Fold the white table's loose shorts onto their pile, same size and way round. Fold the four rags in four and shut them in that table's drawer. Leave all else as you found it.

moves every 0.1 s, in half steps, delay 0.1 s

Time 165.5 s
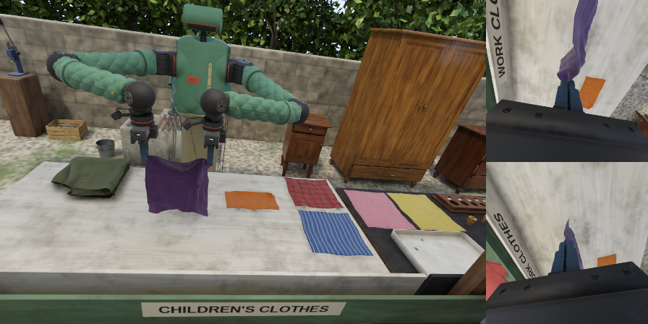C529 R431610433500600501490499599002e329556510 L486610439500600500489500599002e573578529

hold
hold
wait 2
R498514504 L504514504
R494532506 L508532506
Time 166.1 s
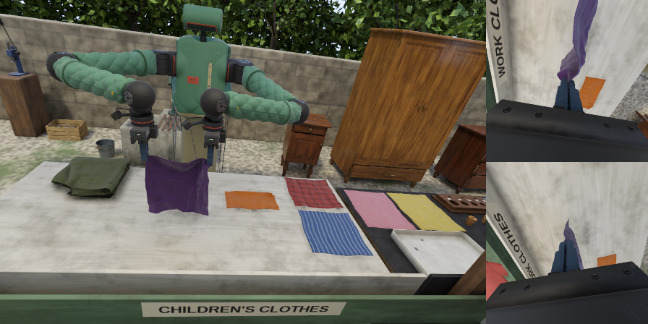C529 R431610433500600501490499599002e329556510 L486610439500600500489500599002e573578529

R492546508 L508546508
R492552512498500500500 L508550512
R494550516496500500500 L506550518496502500500e504528508
R496542524492500500500 L504544524492500500500e508526510
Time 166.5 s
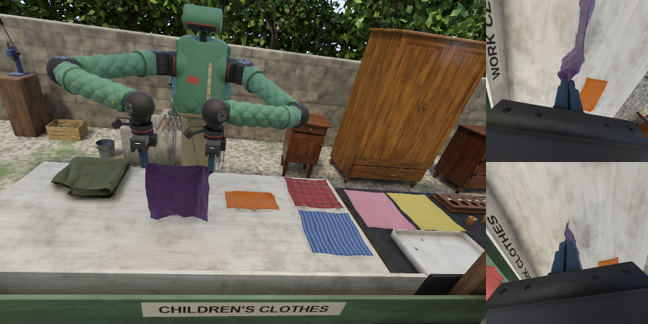C529 R429621434500600500490500599002e326563511 L487621440500600499489500599002e576584532

R496536536486500498500 L498534538488500498500e516526516
R496532548482500498500 L496534550484500498500e524528522
R494528554482500498500 L496528554480500498500
R496528558482500498500 L496528556482500498500
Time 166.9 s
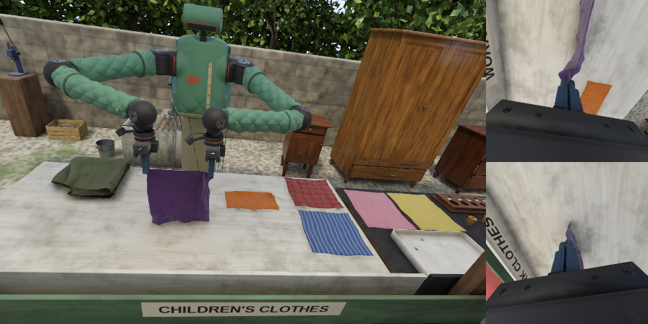C529 R429628441501600491490509599002e321565514 L487628447501600491490509599002e581587536

R496530556484500498500e478518514 L496530556486500500500
R494528552488500500500 L498528552488500500500
R496526550490500500500 L498528552490502498500
R496526550492500498500 L496526550490502498500
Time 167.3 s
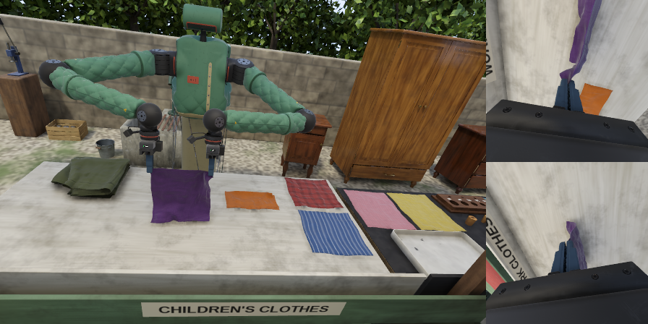C529 R427635453502598479490521597002e312568519 L486635459502598479490521597002e588593543

R496526554490500498500 L496526554490500500500
R494526556490500500500e484516512 L496526556490500500500
R494524556492500500500e488512510 L496524556492500500500
R496524554494500500500 L496524554494500498500
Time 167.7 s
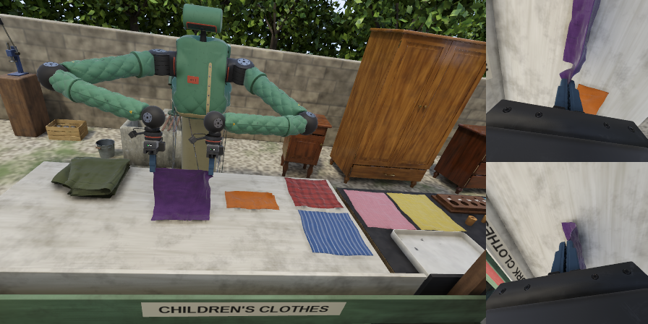C529 R426642465503596471490529595002e306571523 L484642471503596471490529595002e594598549

R496528554496500500500 L496528552496500498500
R496526552496500500500 L496526552496500500500
R496524552 L496526554e510516516
R496526556498500500500 L496526556498500500500
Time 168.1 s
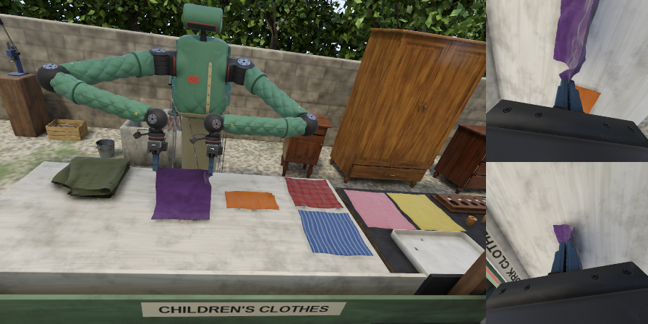C529 R425648476503595468490532594002e303576526 L483648483503595468490533594002e596601554

R494526556e492516508 L496524554498500500500
R494526554498500500500 L498526554498500500500
R496526552502500500500 L498528552502500500500
R496528552506500500500e498538510 L496528552506500500500
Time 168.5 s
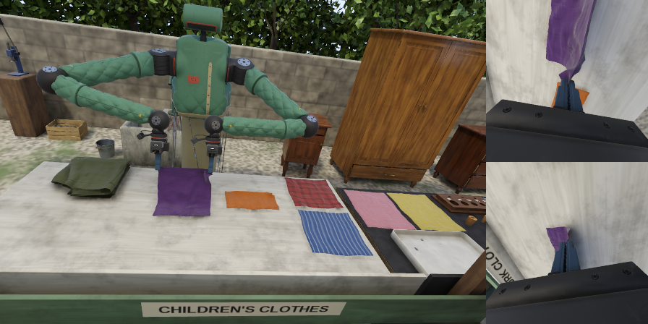C529 R424654487503594467490534594002e300578529 L482653493503594466490534594002e598604557

R496528550508500502500e496546512 L496528552508500500500
R494528550510500502500e498550514 L496528552510500500500
R496522542508500500500e498538512 L496522540508500500500
R498516530504500500500e500528508 L498516530506500500500
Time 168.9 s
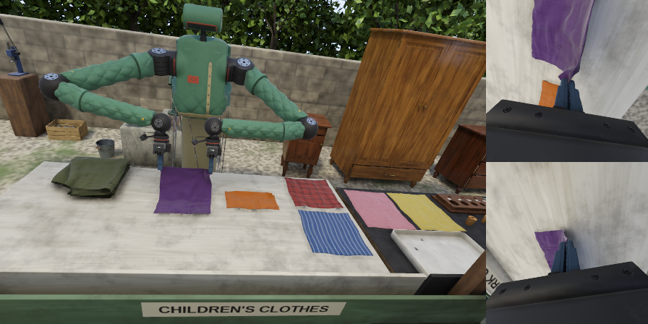C529 R423660497503596472490528595002e298587532 L481660504503596472490528595002e599608559

R498508518 L500508518
hold
hold
hold
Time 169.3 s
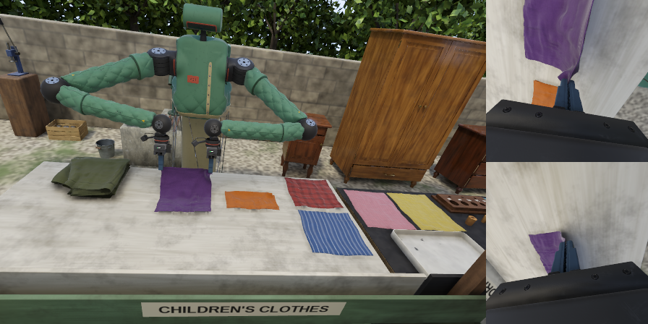C529 R422663501503596474490526596002e298590533 L481663508503597474490526596002e599610560

hold
hold
hold
R502494490508500502500 L502494496506500502500
R504492478516500502500 L502494490514500502500
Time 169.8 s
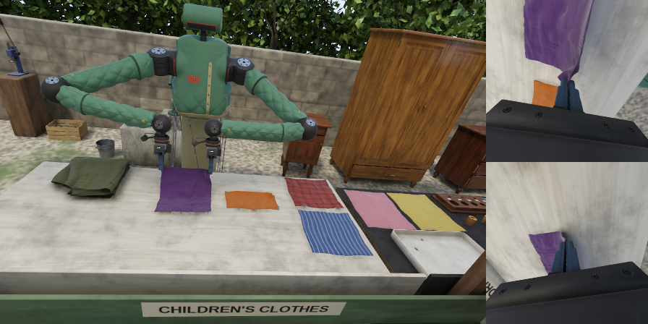C529 R422663501503597475490525596002e298590533 L481663507503597475490525596002e599610560

R506494466522502502500 L504494484522500502500
R504496460526502502500 L504496480526500502500
R504496458528500502500 L504494476528500502500
R504496460528500504500 L504496474530500502500
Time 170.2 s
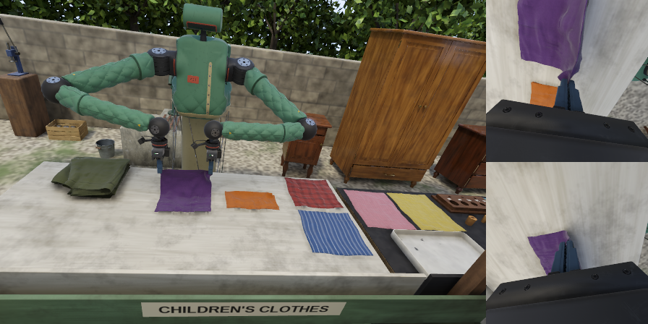C529 R423662492501600495490505599002e303588529 L481662502501600494490506599002e596608557

R504502460530500504500e544498466 L504502470530500504500
R506508462532500502500 L506508468530500504500
R504514462532500504500 L508516464532500502500
R504520464530500504500 L506520462532500502500
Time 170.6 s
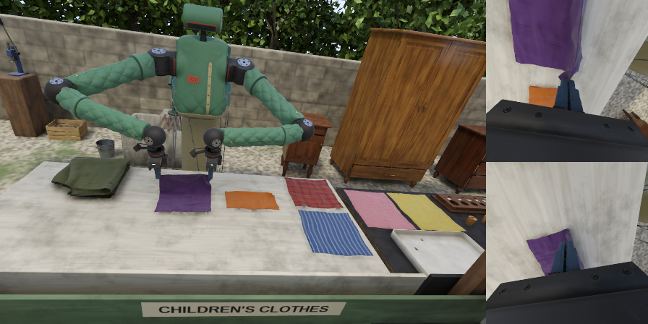C529 R425664483498598519490481598002e311589523 L482664495498598518490482598002e591609552

R504522464530500502500 L504524462530500502500e456510468
R504524466530500502500 L504524464530500504500e454510468
R504524468528500504500 L506524466528500502500
R504524470526500504500 L506524470526500502500
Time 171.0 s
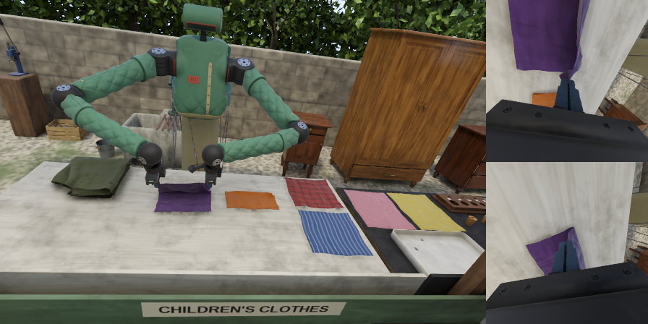C529 R425670475496591540491459591002e322593518 L483670486496592540491460591002e582611546

R504526470526500502500 L504526470526500502500
R504528470524500502500 L504528470526500502500e444502464
R504528470524500502500 L504530472526500502500e444486458
R502528472524500504500 L504528472522500502500e442482456
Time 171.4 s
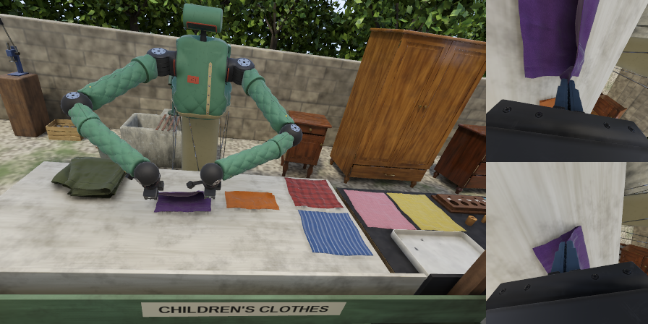C529 R426676468495583556492444583002e330597514 L484676480494583556492444582002e575612541

R502530474522500504500 L504530474522500502500e436490458
R502530474520498502500 L504528474520500502500e432502463
R502524480516498502500 L504524480516500500500e436508470
R502516488512500502500 L502516488512500500500e446504476
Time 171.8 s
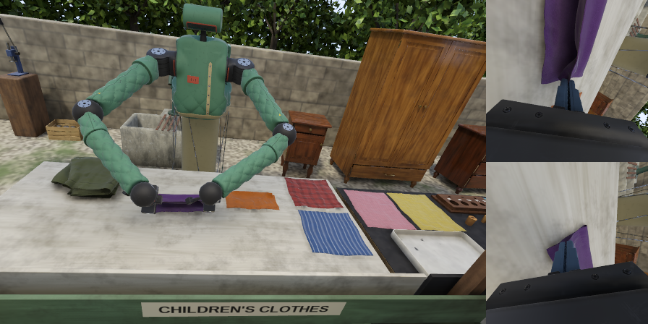C529 R427683462493571570493430571002e346604510 L485683473492571570492430571002e563609533

R500506496 L502506496
hold
hold
R500498502
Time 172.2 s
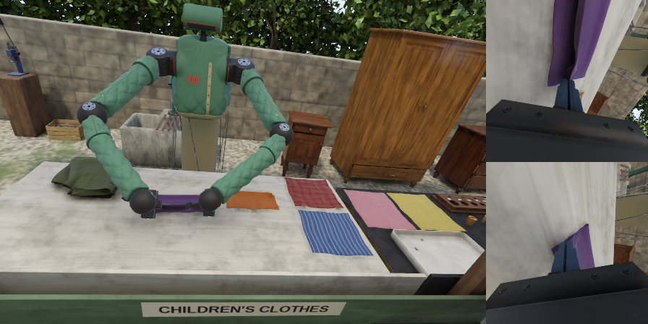C529 R427685461493569572493428569002e348605510 L485684472492570571493428569002e561609532

R500498500500500500518 L502498500500500500518
Le478496488
R500496502 L500496502
hold
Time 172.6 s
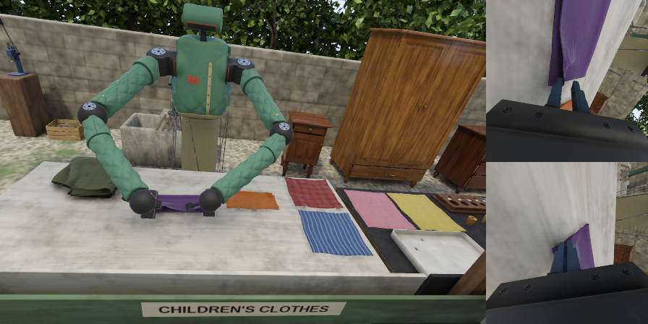C529 R427685461493569572493428569015e348605510 L485685472492570571492428569020e561608532

hold
hold
hold
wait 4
L500498502
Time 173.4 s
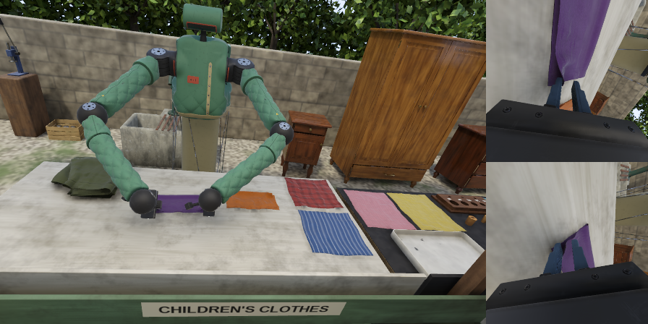C529 R427685461493569572493428569020e348605510 L485684472492570571493428569020e561607531

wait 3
R502480486500500500503e540476480 L502480486500500500503
R504462468500498500506e552458472 L504462468500500500506
R506450454492496496500 L506454456494500500500
R506454454486492494500 L508456452488500498500e466472474
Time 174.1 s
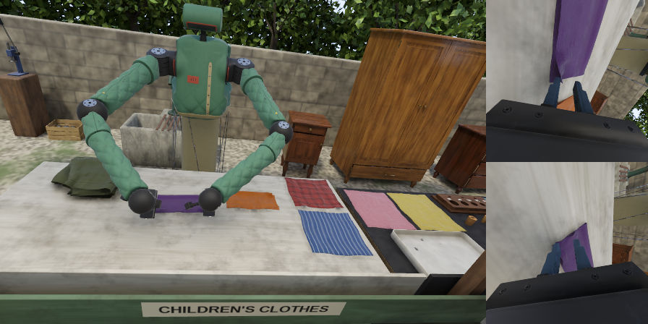C529 R427681457492569572493428569026e351599507 L485681468492570571493428569026e560605530

R508454456480486490500 L512460456482500498500e478468478
R510458458476482486505 L516464460478500498505
R512462462474480484500 L522470464476500498500
R514466466474480484503 L524472466476502498503
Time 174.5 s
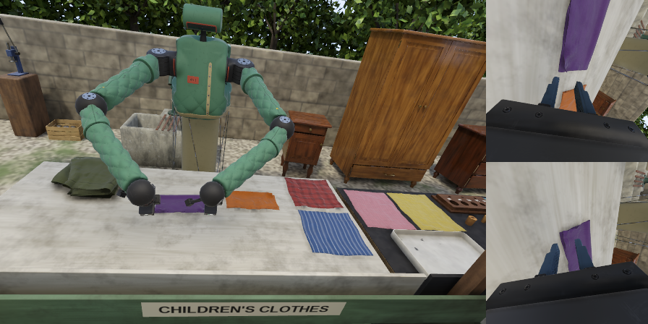C529 R429672447492579561481439577031e352592505 L488673458493578563492437577031e560598528

R514472470474482486500 L526478472476500498500
R514476476476482486500 L524480476476500498500
R514478482478478486500 L522482480478500498500
R512480484482474486500e514490494 L520482482482500498500
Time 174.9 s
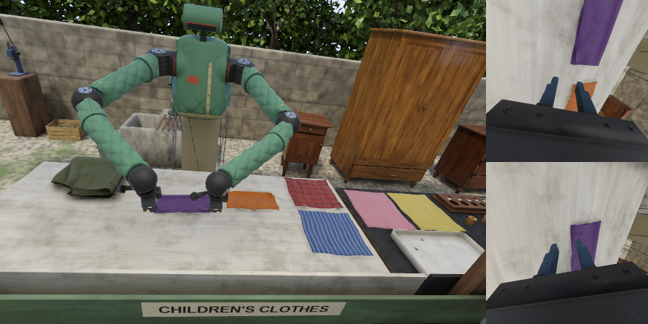C529 R432666440494590544463457582034e348587505 L493668451495588548491452587034e566593529

R512482488488470490500 L518484486486500498500
R514484488492468492503 L514484488488500498503
R516486490492466492500 L516486488488500500500
R514484492492466492500 L516484488488500500500
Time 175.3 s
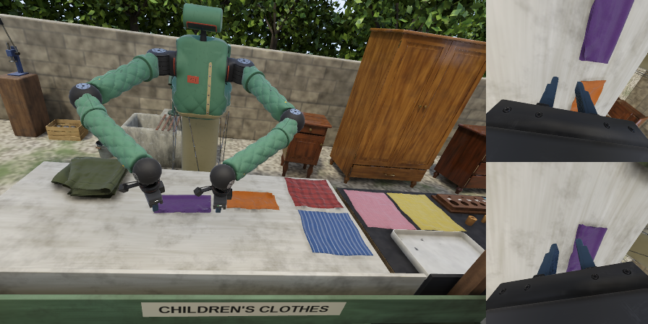C529 R435663436493594533442469575034e348583504 L497665448496593537490463592037e571589530

R514482492492466494500 L514484490490500498500
R514484492492468494500 L512484492490500498500e494494496
R514486494494468492500 L514486492488500500500e498492496
R516486494494466492500 L516486492488500500500
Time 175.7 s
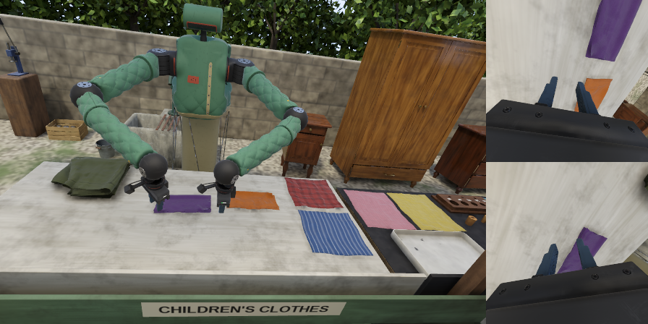C529 R439660434491596525421478558037e350581504 L501662444497596528490471595037e575586532

R518486494492464492500e528496492 L514484492490500498500
R516488496492466492500 L512486492490500498500
R514488496492468494500 L512488492488500500500
R516488496492466492500 L512488494488500500500
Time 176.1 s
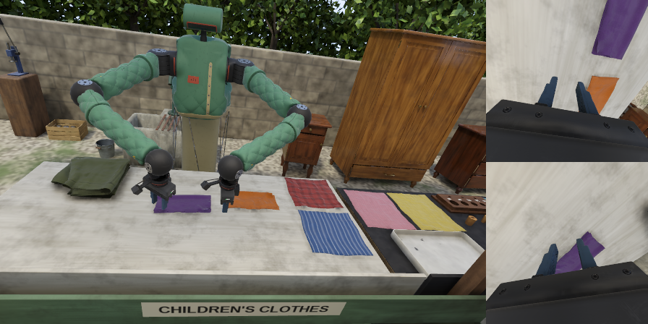C529 R442658432491598518409484539037e351579503 L504660442498598522490478597037e578584533

R518488496492466492500 L512488496490500498500
R516490498492466492503 L510490496490500498503
R516490498494466492500 L512490496490500498500
R514492498494468494500e522500494 L512490496490500500500
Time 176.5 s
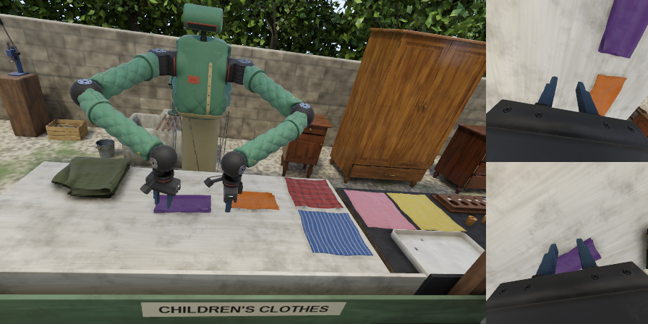C529 R446656431493599510401492511040e350579503 L507658441499599513490487599040e582582536

R516494500492466494500 L512492496488500500500
R516492500492466492500 L510494496488500498500
R514494500494466492500 L512494496488500498500
R514496500494466492500 L510494498490500500500
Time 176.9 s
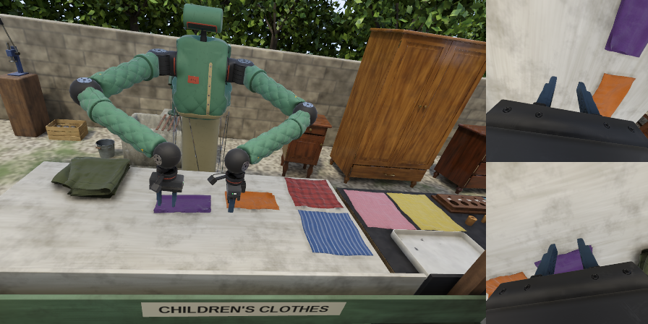C529 R450655430496600504401497490040e350577503 L509657440499600505490495599040e585582538

R516498502494466494500 L510496498494500500500
R514498502496466498500 L510496498
R514498502500464500500 L512496498498500500500
R514498502500464500500e536504490 L512498498
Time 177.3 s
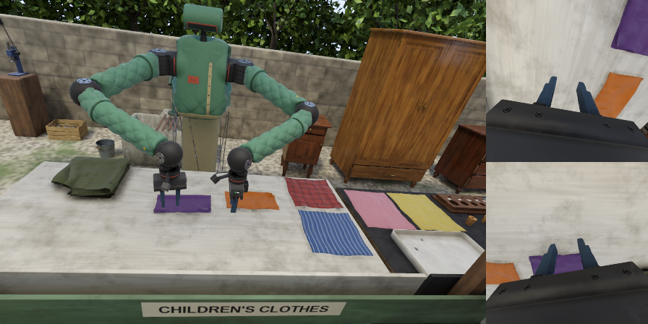C529 R453655430499600500408499461040e351578503 L512657438500600500490500599040e588582540

R514498502500466500500 L512498500
R514496502500464498500 L510496500
R514498504500466498500 L510496498
R514498504500464500500 L508498498
